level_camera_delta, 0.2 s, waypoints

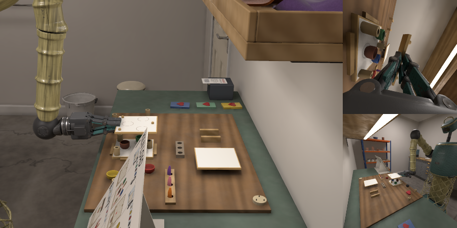R -175 552 1247, 100 -4 1, -4 -100 0, 7. Base. Camera 660, 1 38 93, 100 -2 0

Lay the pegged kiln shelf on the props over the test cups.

R493515500500500499494 B500500500
